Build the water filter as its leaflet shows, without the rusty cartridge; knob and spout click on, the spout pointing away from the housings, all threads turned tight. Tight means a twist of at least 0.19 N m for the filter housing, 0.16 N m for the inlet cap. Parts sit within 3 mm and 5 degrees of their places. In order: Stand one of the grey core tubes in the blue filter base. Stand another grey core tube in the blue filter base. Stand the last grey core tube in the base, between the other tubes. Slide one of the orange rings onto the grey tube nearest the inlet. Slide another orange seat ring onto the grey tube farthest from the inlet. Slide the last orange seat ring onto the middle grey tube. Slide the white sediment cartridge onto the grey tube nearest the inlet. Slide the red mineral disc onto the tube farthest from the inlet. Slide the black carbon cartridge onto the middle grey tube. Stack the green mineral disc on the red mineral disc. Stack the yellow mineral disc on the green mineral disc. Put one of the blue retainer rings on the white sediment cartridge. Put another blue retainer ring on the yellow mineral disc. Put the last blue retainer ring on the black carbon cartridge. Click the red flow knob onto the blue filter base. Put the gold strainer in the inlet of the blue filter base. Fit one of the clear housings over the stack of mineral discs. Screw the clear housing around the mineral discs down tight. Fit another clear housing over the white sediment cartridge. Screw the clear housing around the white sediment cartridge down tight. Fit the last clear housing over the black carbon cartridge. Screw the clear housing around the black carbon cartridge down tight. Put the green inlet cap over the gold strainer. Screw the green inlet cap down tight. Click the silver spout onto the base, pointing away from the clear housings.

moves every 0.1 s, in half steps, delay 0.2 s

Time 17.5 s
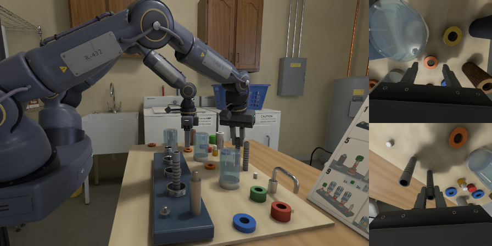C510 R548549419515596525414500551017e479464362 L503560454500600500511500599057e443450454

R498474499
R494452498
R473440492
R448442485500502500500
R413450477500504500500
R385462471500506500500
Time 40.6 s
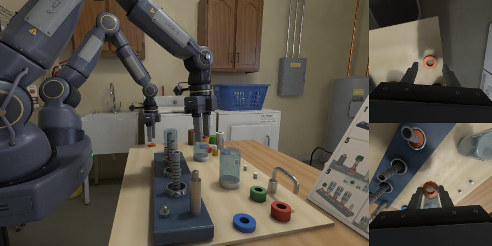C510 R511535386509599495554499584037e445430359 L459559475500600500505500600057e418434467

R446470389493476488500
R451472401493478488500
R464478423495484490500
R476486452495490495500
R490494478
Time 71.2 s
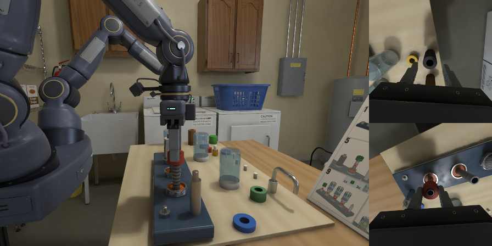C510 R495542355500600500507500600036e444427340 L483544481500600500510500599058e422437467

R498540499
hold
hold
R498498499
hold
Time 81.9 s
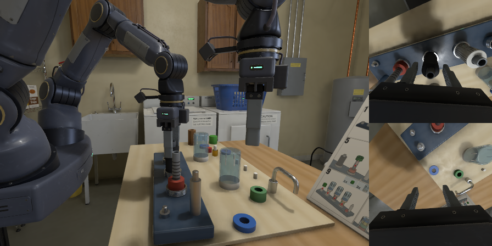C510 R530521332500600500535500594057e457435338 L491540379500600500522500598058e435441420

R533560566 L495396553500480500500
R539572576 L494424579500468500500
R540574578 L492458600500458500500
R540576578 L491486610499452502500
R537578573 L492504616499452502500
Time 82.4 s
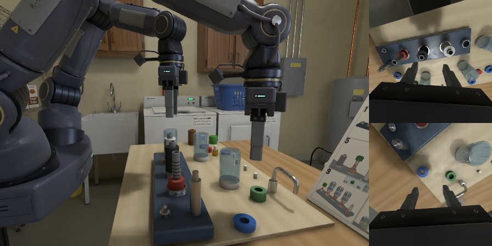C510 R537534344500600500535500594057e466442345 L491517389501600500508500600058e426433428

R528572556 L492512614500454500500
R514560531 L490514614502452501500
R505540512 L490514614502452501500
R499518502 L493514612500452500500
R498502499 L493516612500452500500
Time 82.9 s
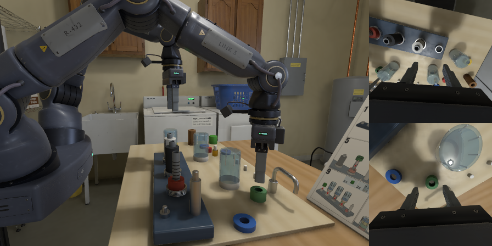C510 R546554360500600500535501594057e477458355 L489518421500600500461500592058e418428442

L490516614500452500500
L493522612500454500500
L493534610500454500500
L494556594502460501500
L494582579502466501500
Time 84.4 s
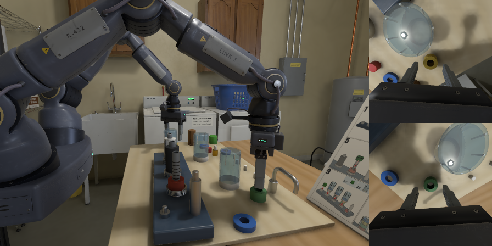C510 R546555360500600500535500594057e477458355 L487556466500600500413500549058e433441455

hold
R498500499 L499498498
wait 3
R498516499
R498532499
R498540499
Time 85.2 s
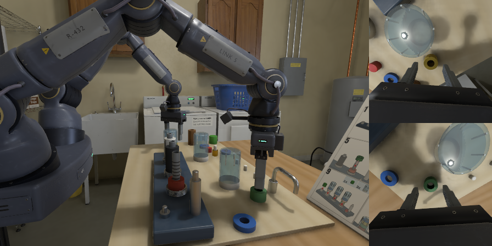C510 R546556360500600500535500594057e478458355 L487556466500600500413500549058e433441455

R498534499
R498520499
hold
L498498499
R498498499
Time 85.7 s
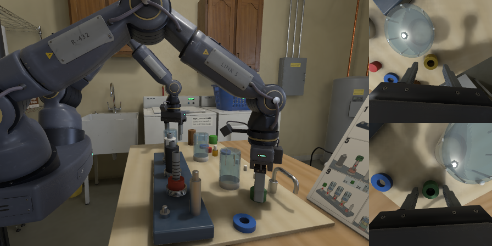C510 R546564360500600500535500594057e480462355 L487556466500600500413500549058e433441455

R498498499500500500460
R498498499500500500460
R498498499500500500460
R498498499500500500460
R498498499500500500462
hold
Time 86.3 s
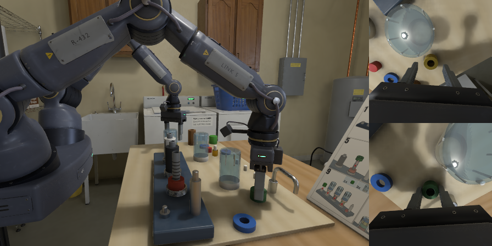C510 R546564360500600500535500594038e480462355 L487556466500600500413500549058e433441455

R498494499
R498470501
R498440501
R492406500501500498500
R482388497499500498500
R462384495497500495500
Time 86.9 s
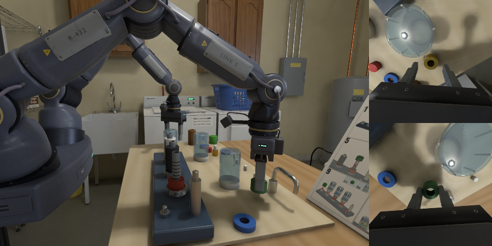C510 R546556361500600500535500594037e478459355 L487556466500600500413500549058e433441455

R437396495496498493500
R413420492495498490500
R397444489495498488500e396418485
R385464488496498486500
R382476489494498486500
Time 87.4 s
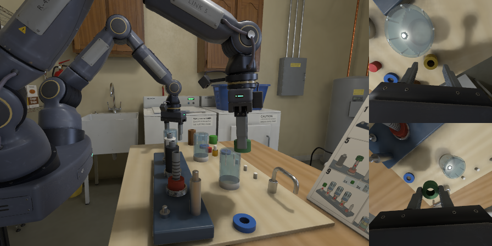C510 R528530359509600497534500594037e454434350 L487556466500600500413500549058e433441455

R382480489494498486500
R389484489494498486500
R410486489495498488500
R431490493496500491500
R464494496
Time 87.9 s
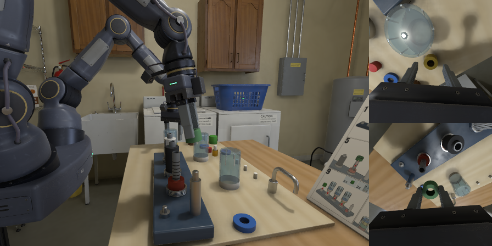C510 R500525356522597493532500595037e428422338 L487556466500600500413500549058e434441455

R486498498498500499500
hold
hold
R489518501
R481536501
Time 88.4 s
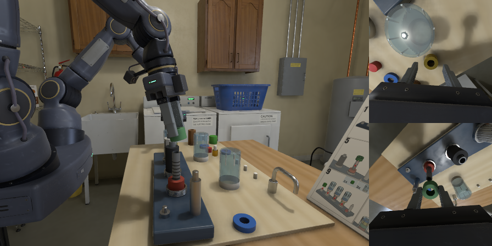C510 R496524355524597492532500595037e424421335 L487556466500600500413500549058e434441455

R485536500
R494524500
R501512498
R505506495502500501500
R505504495504500514500
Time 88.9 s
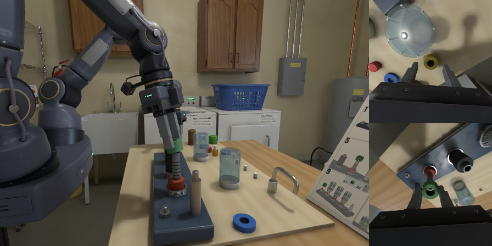C510 R494532356524597492532500595037e426421339 L487556466500600500413500549058e433441455

R503504497509500527500
R500504500512500532500
R498506499511500528500
R498504501508500517500
hold
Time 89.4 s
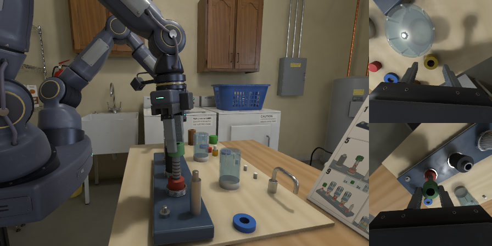C510 R495533355504600498532500595037e435424339 L487556466500600500413500549058e433441455

hold
hold
R498528499
R498558499
R498572499
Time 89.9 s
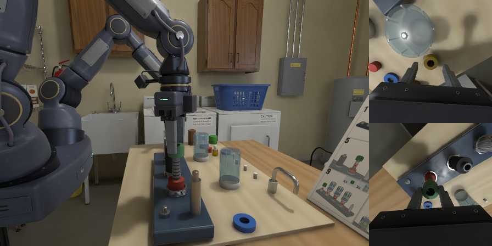C510 R495535355501600500532499595037e438425340 L487556466500600500413500549058e433441455

R499560498
R496536499
R496512499
hold
R498500499500500500500
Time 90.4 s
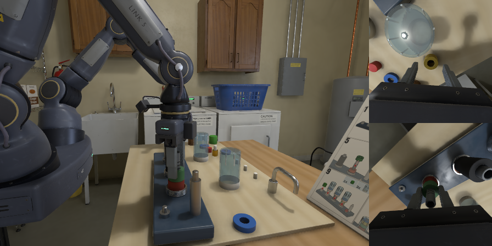C510 R495548355501600500532500595037e446428345 L487556466500600500413500549058e433441455

R498500499500500500526 L498502499
L498516499
L498530499
L498536499
L498532501
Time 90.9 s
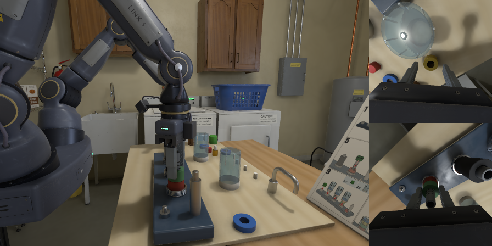C510 R495548355501600500532500595054e446428345 L487560466500600500413500549058e435442455

L498520501
hold
hold
hold
R500466500 L498498499500500500460
R500430500 L498498499502502501460
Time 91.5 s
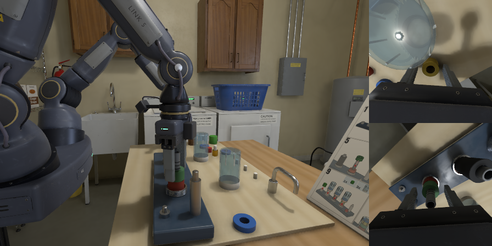C510 R495548355501600500532500595063e446428345 L487564466500600500413500549058e438445455

R502394494 L498498499502502501460
R507380483 L498498499500500500500
R523384457 L498498499
R539404430499498502500 L498498499500500500460
R557436402 L498500499500500500490
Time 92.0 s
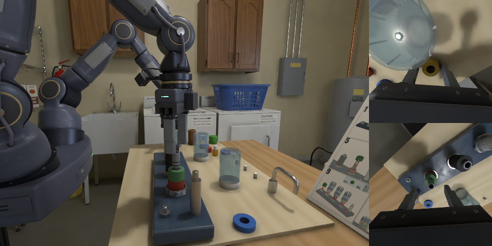C510 R496526353501600500532499595063e432423333 L487564466500600500413500549039e438445455

R565468388499498502500 L498500499500500500490
R570490381498496499500 L498498499500500500490
R569500382498496499500e566524509
R566504386500496500500
R561508395500496500500 L498494501
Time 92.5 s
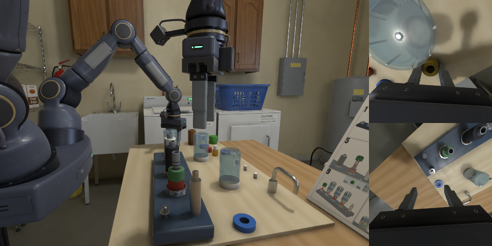C510 R512515327500600500530500595063e441426331 L487564466500600500413500550037e438445455

R542526425 L498468499
R520540460 L498436499
R506528487 L498400499
R499510498 L499378496
L500374479501506498500
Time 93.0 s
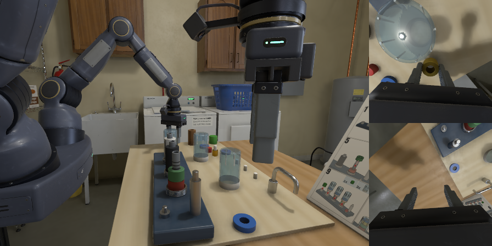C510 R524521307499600500528500596063e454434329 L487555466500600500413500550037e431439454

L499382458502514499500
L502404428504522499500
L505432402505528497500
L506460383505534495500
R498498499 L507480379505536495500
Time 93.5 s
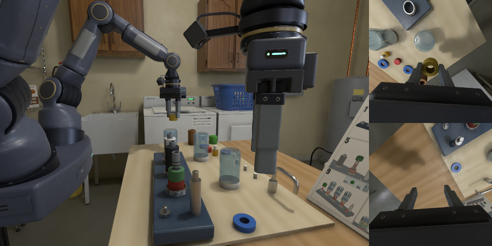C510 R524521307500600500528500596063e454433329 L488526454502600502420500559037e417429448

L507490375505538495500
L509492376504538493500
L507492375504538493500
L507492375504538493500
L506492377502538492500
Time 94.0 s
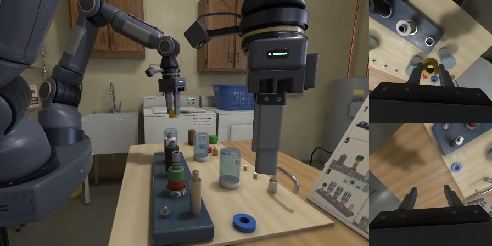C510 R524521307500600500528500596063e454434329 L490522422508600506443500582037e418428436

L506492377502538492500
L507492373502538492500
L509492376500536492500
L509492376500536492500
L506492377501538490500
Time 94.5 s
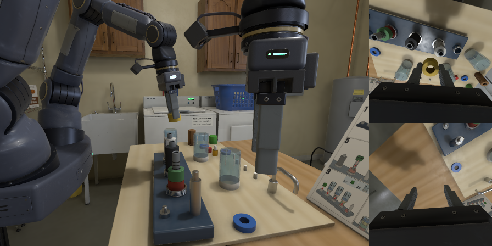C510 R524521307500600500528500596063e454433329 L492520389516599505475499597037e422431422

L505494381498536491500
L504500391498534491500
L504520422500524494500
L502536457499514496500
L500528485
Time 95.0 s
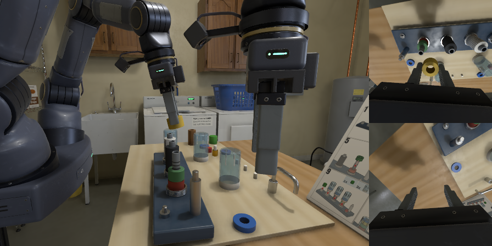C510 R524521307500600500528500596063e454433329 L495520358524597499506500600037e426438408

hold
hold
hold
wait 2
R497498503 L497498503
hold
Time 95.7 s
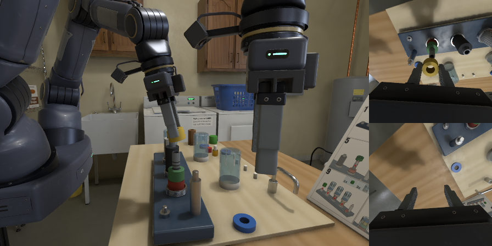C510 R524521307500600500528500596063e454433329 L495524354525597498510500600037e427439406

L497498503
hold
hold
L490518505
L483536508
L486538506
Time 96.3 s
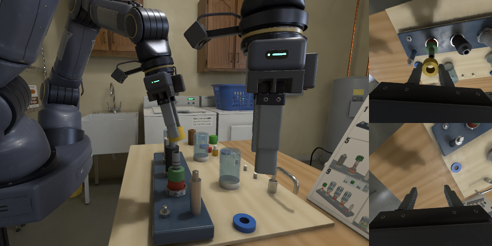C510 R524521307500600500528500596063e454433329 L495524355525597498510500600037e427439407

L495524503
L502514501
L506504500499500502500
L506502500502500515500
L502504501502500530500
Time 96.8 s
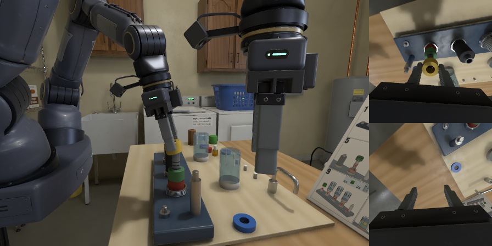C510 R524521307500600500528500596063e454433329 L494532355524597498510500600037e428441406

L499506502503500534500
L497506503502500530500
L495504503501500519500
L496500501
hold
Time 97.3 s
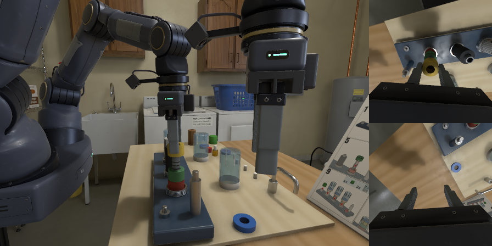C510 R524521307500600500528500596063e454433329 L495534355500600500510500600037e438450405

hold
L498516501
L498532501
L498540501
L499532502
